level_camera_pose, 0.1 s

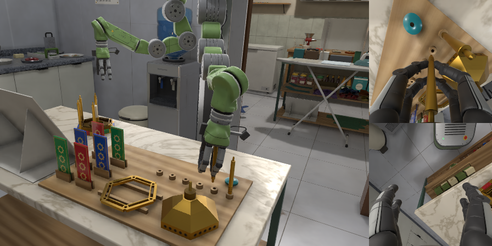R -430 313 1534, 0 100 0, 43 0 -90, 126, tips 18 -74 147, 18 74 147, -18 74 147, -18 -74 147. L 79 408 714, -17 98 -1, 3 -1 -100, 5, tips 18 12 146, 18 -9 146, -18 -4 145, -18 6 145. Base. Camera 1315, 1 35 94, 100 -3 0
R392578634500600500543500410126t500500500i500500500m500500500r500500500 L520602429483598499503499400005t500500500i500500500m500500500r500500500 B500500500

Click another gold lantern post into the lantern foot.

L511598435482598500504500400000t500474485i500537476m500533476r500466477
